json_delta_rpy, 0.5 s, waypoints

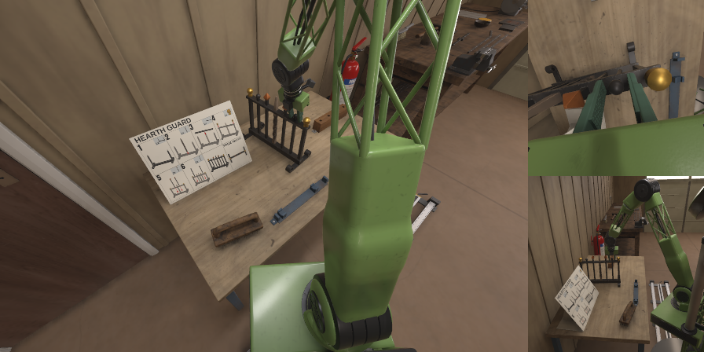R 721 15 976, 20 -23 -95, -74 -68 0, 36. Base. Camera 15 190 1488, 62 -4 -78, -6 -100 0

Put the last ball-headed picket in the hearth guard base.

{"arm": {"position": {"x": -23.4, "y": 5.1, "z": 45.7}, "rotation": {"roll": -0.5, "pitch": -0.2, "yaw": -0.5}, "grip": 0.67}, "base": {"forward": -0.4, "left": 0.5, "turn_left": 0.0}}
